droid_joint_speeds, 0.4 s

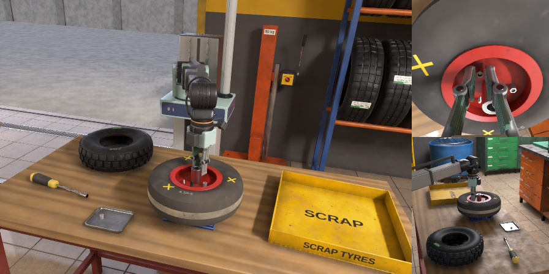R joints -18 97 165 164 0 -97 -135, 795 242 127, 0 0 -100, 46 89 0, 14. Torso joints 566. Base. Camera 1614 427 586, -90 -19 -39, -23 97 5

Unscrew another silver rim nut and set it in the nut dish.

[0.00, 0.01, -0.002, -0.002, 0.00, -0.01, 2.04, 0.85, 0.000, 0.000, 0.000, 0.000]
